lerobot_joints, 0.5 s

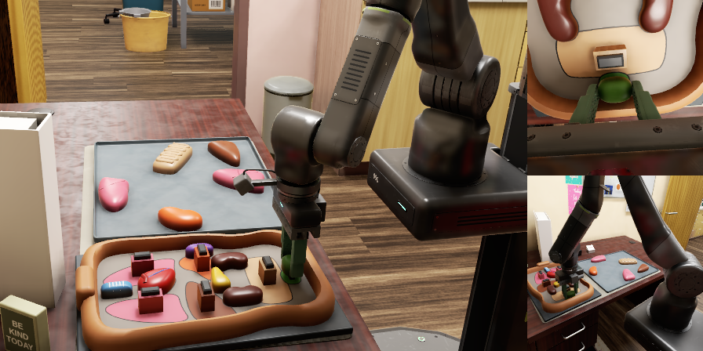R joints -37 47 102 0 31 37, 435 205 802, 0 0 -100, 0 -100 0, 42. Torso joints 451. Camera 750 1120 1401, -25 -87 -42, -97 25 5
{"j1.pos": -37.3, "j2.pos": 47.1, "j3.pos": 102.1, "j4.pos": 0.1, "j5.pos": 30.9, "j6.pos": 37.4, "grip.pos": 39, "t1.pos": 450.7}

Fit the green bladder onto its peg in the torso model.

{"j1.pos": -37.3, "j2.pos": 49.6, "j3.pos": 102.0, "j4.pos": 0.1, "j5.pos": 28.4, "j6.pos": 37.4, "grip.pos": 30, "t1.pos": 450.3}
